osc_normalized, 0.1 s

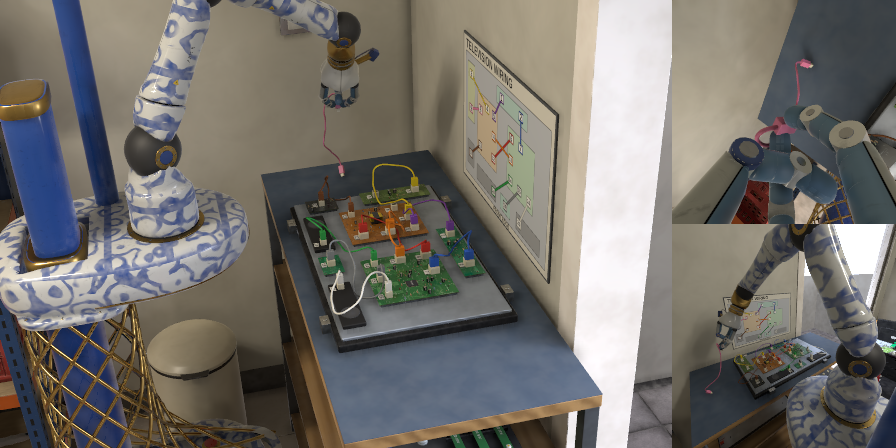R 490 265 241, 1 54 -84, -17 -83 -53, 19, tips 0 28 102, 12 2 148, -11 2 148. Base. Camera 107 -1742 1053, 15 86 -49, 98 -21 -6

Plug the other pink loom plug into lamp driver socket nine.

[0.003, -0.079, -0.030, 0.041, -0.023, 0.028, 0.94, 0.000, 0.000, 0.000, 0.000, 0.000, 0.000, 0.000, 0.000, 0.000, 0.000, 0.000, 0.000]
